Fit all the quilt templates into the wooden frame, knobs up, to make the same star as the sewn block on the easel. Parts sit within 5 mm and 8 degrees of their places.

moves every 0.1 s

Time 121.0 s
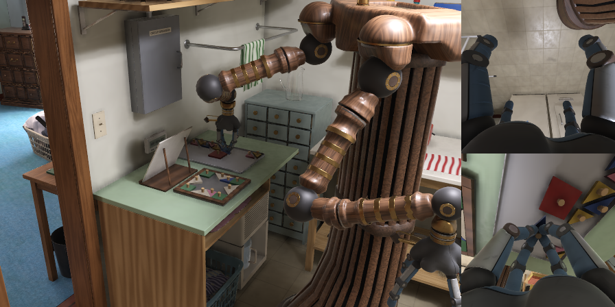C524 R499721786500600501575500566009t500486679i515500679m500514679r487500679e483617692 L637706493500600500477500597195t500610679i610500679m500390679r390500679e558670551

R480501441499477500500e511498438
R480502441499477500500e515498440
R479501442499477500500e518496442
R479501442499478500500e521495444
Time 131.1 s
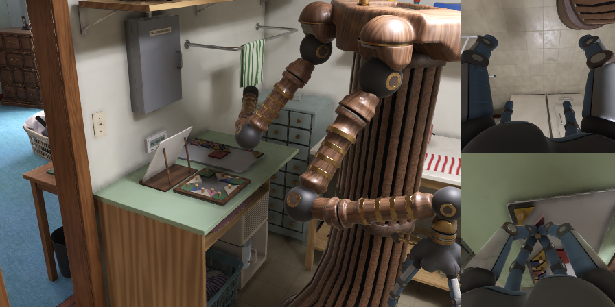C524 R529722797499600500401499489009t500485678i514500678m500513678r486500678e523671696 L637706494500600500477500597195t500610679i610500679m500390679r390500679e558670551

R488495459500520500500r511500494e478476458
R486500449499526499500e481473447
R485501444499529499500e482467443
R484501443499529500500e484461441
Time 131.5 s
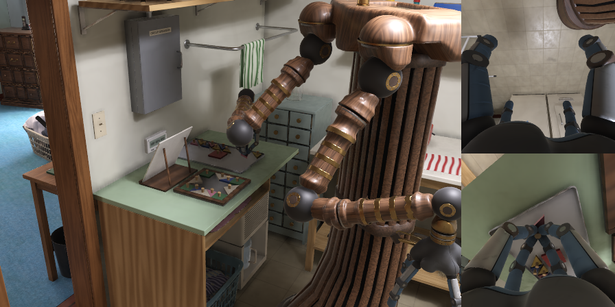C524 R523721777499600501403499523009t500485678i514500678m500513678r486499678e514659674 L637706493500600500477500597195t500610679i610500679m500390679r390500679e558670551

R483501443499529500500
R484501444499529499500
R484501444499528499500e500460447
R484501444499528499500e505459449
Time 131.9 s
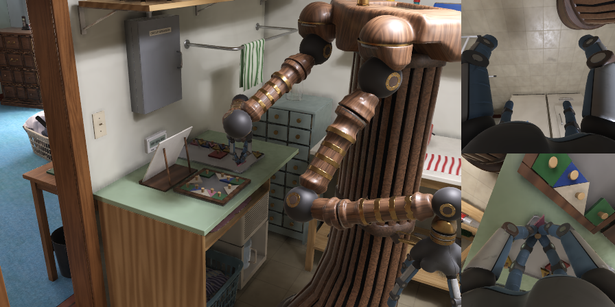C524 R514721750499600501425499566009t500485678i514500678m500513678r486499678e511641649 L637706493500600500477500597195t500610679i610500679m500390679r390500679e558670551

R484501444499529499500
R484501444499529500500
R484501445500528500500
R485501448500527500500
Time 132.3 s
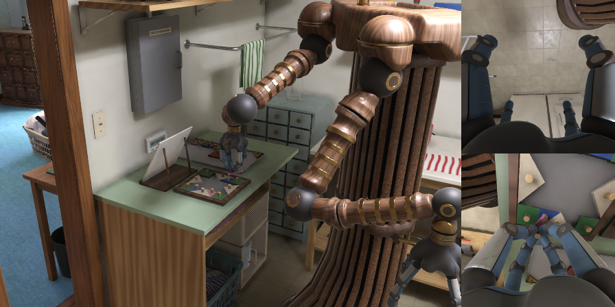C524 R507721725500600501460499591009t500485678i514500678m500513678r486499678e514619629 L637706493500600500477500597195t500610679i610500679m500390679r390500679e558670551

R487503453499524500500
R491504468499517500500e503468485
R496505484500509500500
R499504495
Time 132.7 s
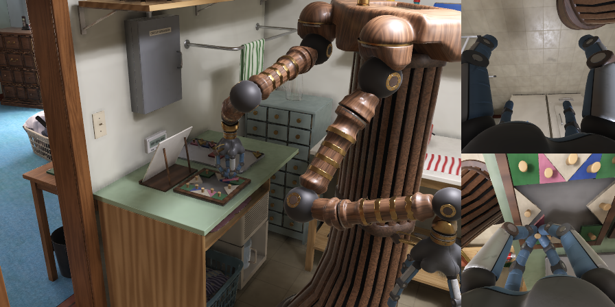C524 R503723713500600501481499598009t500485678i514500678m500513678r486499678e517606621 L637706493500600500477500597195t500610679i610500679m500390679r390500679e558670551

R499502499499501500500
hold
hold
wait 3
R501501502
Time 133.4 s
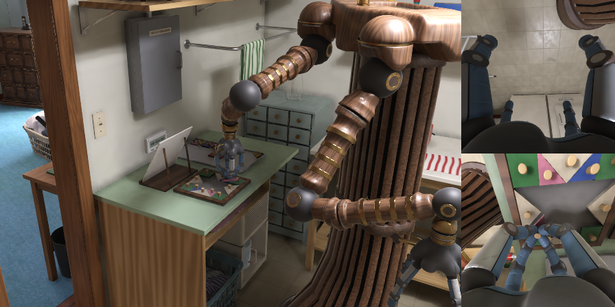C524 R503723712500600500481500598009t500485678i514500678m500513678r486499678e516605621 L637706493500600500477500597195t500610679i610500679m500390679r390500679e558670551

hold
hold
hold
R502506502500499500500
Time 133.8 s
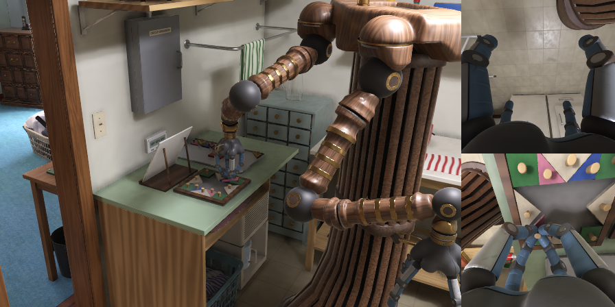C524 R503723713500600500481500598009t500485678i514500678m500513678r486499678e516606621 L637706493500600500477500597195t500610679i610500679m500390679r390500679e558670551

R502511502500498500500
R502513502
R502513501500499500500
R501511501
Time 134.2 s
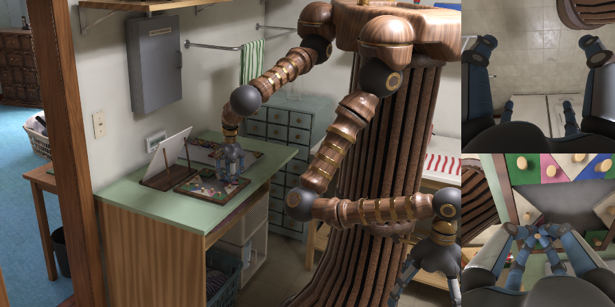C524 R503729713500600500479500598009t500485678i514500678m500513678r486499678e517610622 L637706493500600500477500597195t500610679i610500679m500390679r390500679e558670551

R501508501
R502506501
R503506501t500508495i489499494m500490494
R504505501
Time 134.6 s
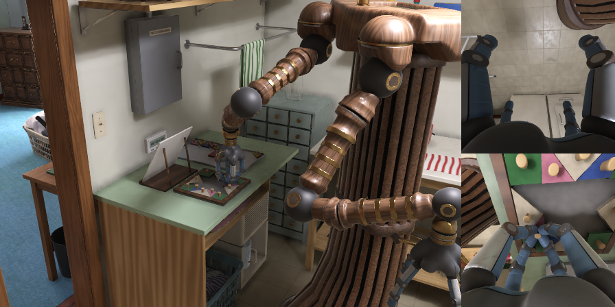C524 R504731713500600500479500598009t500485678i514500678m500513678r486499678e517612623 L637706493500600500477500597195t500610679i610500679m500390679r390500679e558670551

R504504501
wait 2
R501501501
hold
Rt500506497i492499496m500492496r508500496
R501500501t500502499i497500499m500497499r503500499
Rt500499500i501500500m500501500r499500500
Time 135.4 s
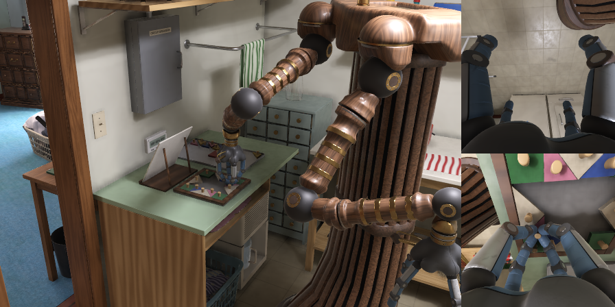C524 R505732713500600500479500598009t500485678i515500678m500514678r486499678e518613623 L637706493500600500477500597195t500610679i610500679m500390679r390500679e558670551

R501499500t500499500i501500500m500501500r499500500
Rt500498499i502500499m500502499r498500499
Rt500498499i502500499m500502499r498500499
Rt500494500i507500500m500508500r493500500
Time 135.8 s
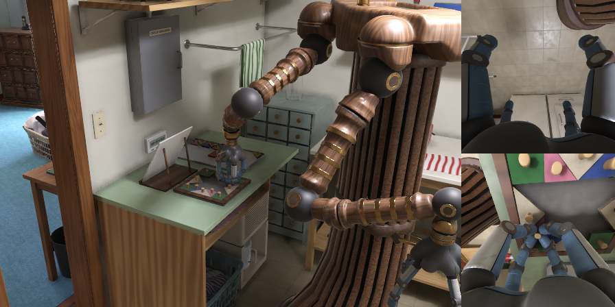C524 R505731713500600500479500598014t500482677i517500678m500516678r483499678e518612622 L637706493500600500477500597195t500610679i610500679m500390679r390500679e558670551

R501500502t500494501i508500501m500509501r491500501
R501499502t500495501
R500495501m500505501
R500490501m500505501r499501500
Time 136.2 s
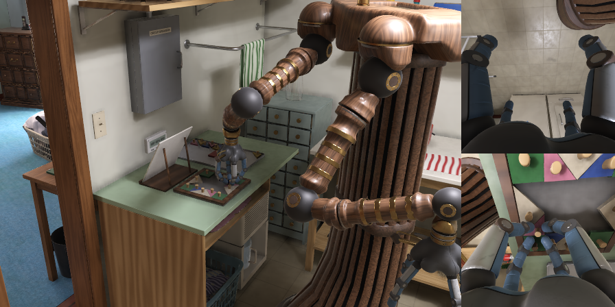C524 R505730713500600500479500598028t500476679i524500679m500524679r475499679e518611622 L637706493500600500477500597195t500610679i610500679m500390679r390500679e558670551

R500485505500501500500m500502500
R500484513500502500500
R498490529500506500500m500499500e476498522
R496497544499510500500
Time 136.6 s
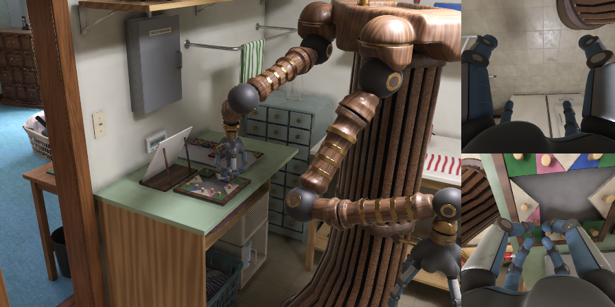C524 R504723719500600501483499599031t500475679i525500679m500525679r475500679e513609626 L637707493500600500477500597195t500610679i610500679m500390679r390500679e558670551

R495501554499512500500
R495502560500513500500
R496501561500513500500e465511556
R496500561500514500500e468508557
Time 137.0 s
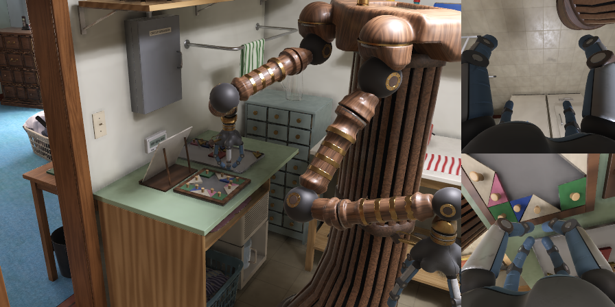C524 R502724744500600499502501600030t500475679i525500679m500525679r475500679e497614649 L637706493500600500477500597195t500610679i610500679m500390679r390500679e558670551

R495501560501514500500e473506558
R495501560501513501500
R495500560501513501500
R495501560501514500500
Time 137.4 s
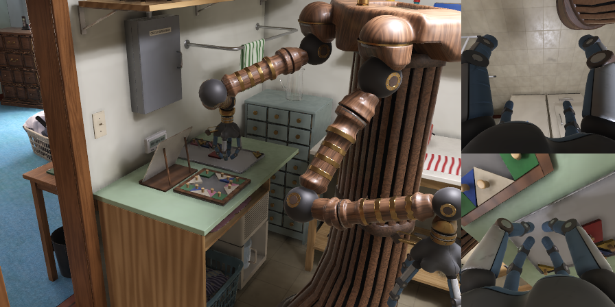C524 R500723770500600500523500597030t500475679i525500679m500525679r475500679e486617675 L637706493500600500477500597195t500610679i610500679m500390679r390500679e558670551

R495501560501514500500e488501559
R495500560501513501500e491500560
R495500560501513501500e494499558
R495501560501513501500e498500558
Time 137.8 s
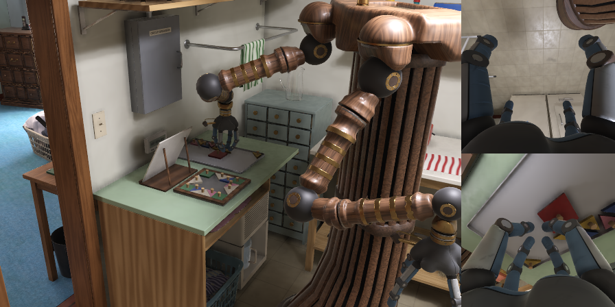C524 R497724797501600499543500590030t500475679i525500679m500525679r475500679e482618701 L637706493500600500477500597195t500610679i610500679m500390679r390500679e558670551

R494500560501513501500e502499557
R495500558501513500500e505499555
R496503551501512500500e508501548
R497506541501509501500e509503539
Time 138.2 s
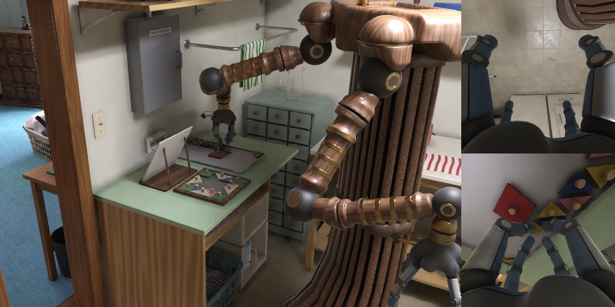C524 R495724822501600499560500580030t500475679i525500679m500525679r475500679e485618726 L637706494500600500477500597195t500610679i610500679m500390679r390500679e558670551

R498507524501505501500
R499507509501502501500
R499505501
R500502499
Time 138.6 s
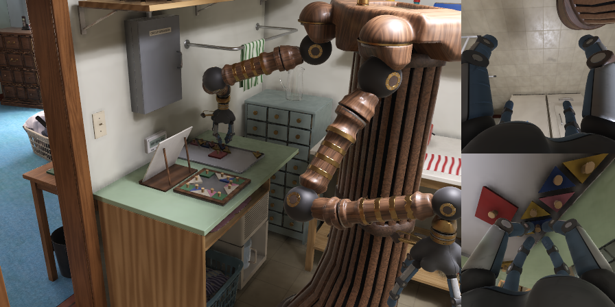C524 R494727829500600500564500577030t500475679i525500679m500525679r475500679e487619733 L637706494500600500477500597195t500610679i610500679m500390679r390500679e558670551

hold
hold
hold
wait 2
R501500498
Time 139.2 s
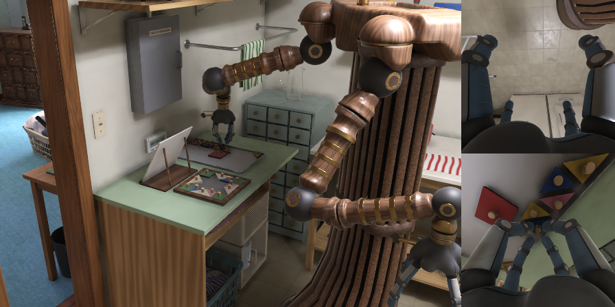C524 R494727829500600500564500577030t500475679i525500679m500525679r475500679e487619732 L637706494500600500477500597195t500610679i610500679m500390679r390500679e558670551

hold
hold
hold
R500508500t500502500i497500500m500497500r503500500
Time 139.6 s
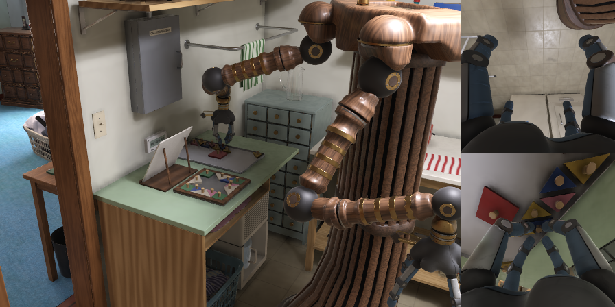C524 R494727828500600500564500577030t500475679i525500679m500525679r475500679e487619732 L637706494500600500477500597195t500610679i610500679m500390679r390500679e558670551

R500515500t500504500i495500500m500495500r505500500
R501515500t500504500i495500500m500495500r505500500
R502510500t500504500i494500500m500495500r505500500
Rt500504500i494500500m500495500r505500500
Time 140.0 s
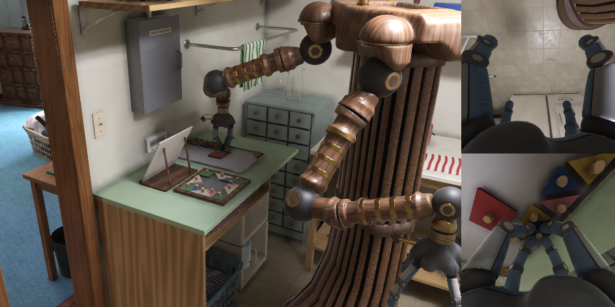C524 R494732829500600500564500577020t500480679i520500679m500520679r480500679e488622733 L637706494500600500477500597195t500610679i610500679m500390679r390500679e558670551

R501501499t500504501i494500500m500494500r506500500
Rt500504500i494500499m500494499r506500499
Rt500505500i494500499m500494499r506500499
Ri499501499m500499499r501500499
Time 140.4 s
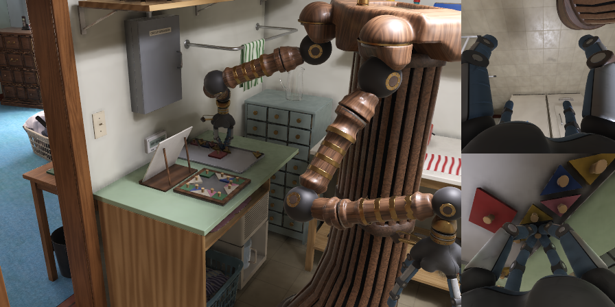C524 R494732828500600500564500577012t500484679i515499680m500515680r484500680e488622733 L637706494500600500477500597195t500610679i610500679m500390679r390500679e558670551

R501499500t500503498i494501497m500494497r506500497
R501492500t500506496i489500494m500489494r511500494
R501484500t500508495i486500492m500486492r514500492e495489498
R501477495e492484493
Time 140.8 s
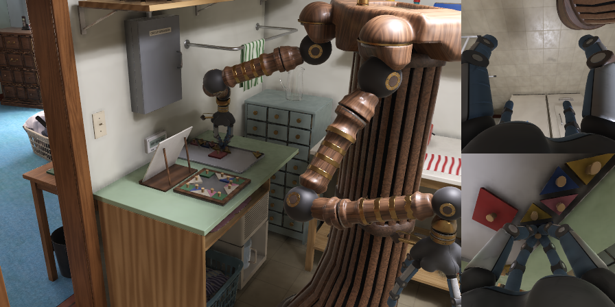C524 R494728828500600500564500577009t500485679i514500679m500514679r485500679e487620732 L637706494500600500477500597195t500610679i610500679m500390679r390500679e558670551

R502475488e490484486
R503483473r512500493e490490472
R505495457e491495459
R504500447e492496450
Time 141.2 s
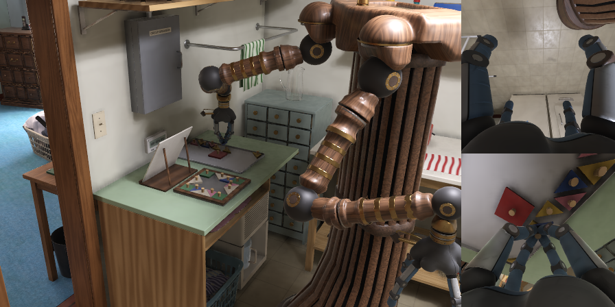C524 R495721817499600500563500577009t500485679i514500679m500514679r486500679e483615720 L637706494500600500477500597195t500610679i610500679m500390679r390500679e558670551

R505501442e494495446
R505501440e497495444
R503501440e499492444
R501501440e502491445
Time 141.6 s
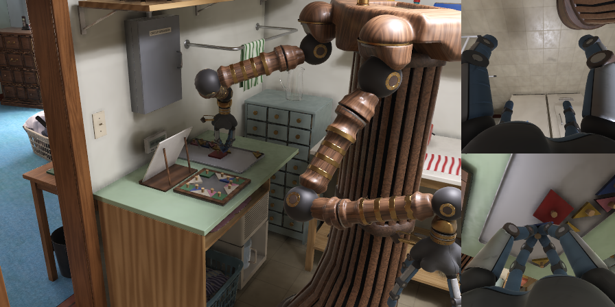C524 R496721794500600501564500577009t500485679i514500679m500514679r486500679e481613695 L637706493500600500477500597195t500610679i610500679m500390679r390500679e558670551

R498501441e505490445
R495501441e508488446
R491501441e510485448
R487501443
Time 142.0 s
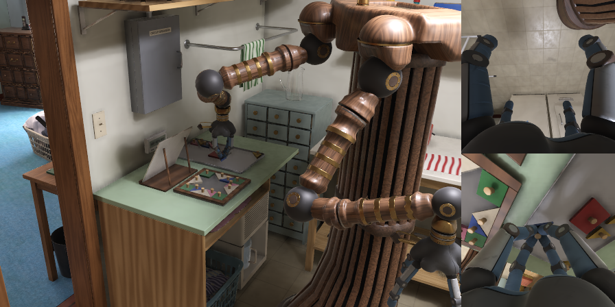C524 R493721765500600501564500577009t500485679i514500679m500514679r486500679e484608671 L637706493500600500477500597195t500610679i610500679m500390679r390500679e558670551

R483501444
R477500446
R473501449499499500500e515480461
R471502455e513483470
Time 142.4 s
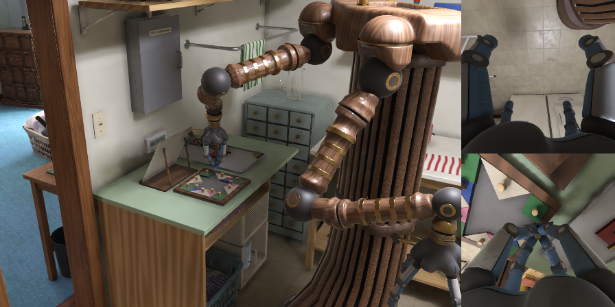C524 R484721741500600501563500578009t500485679i514500679m500514679r486500679e491600651 L637706493500600500477500597195t500610679i610500679m500390679r390500679e558670551

R471503462e511487477
R480504476e507494487
R489505489e503499495
R496504497
